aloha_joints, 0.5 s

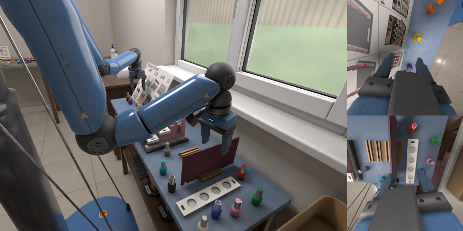R joints 11 2 117 4 -111 -23, 451 -272 198, 14 4 -99, 24 -97 0, 64. L joints 40 20 80 7 -105 -129, 448 494 133, 0 -14 -99, -100 0 0, 64. Torso joints 737. Base. Camera 112 -607 535, 43 78 -46, 88 -47 3
[0.700, 0.356, 1.392, 0.115, -1.839, -2.243, 0.68, 0.190, 0.034, 2.035, 0.068, -1.939, -0.403, 0.68, 0.737, 0.000, 0.000, 0.000]

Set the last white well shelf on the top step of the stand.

[0.699, 0.354, 1.395, 0.112, -1.837, -2.243, 0.68, 0.233, 0.063, 1.729, 0.001, -1.790, -0.261, 0.68, 0.737, 0.000, 0.000, 0.000]
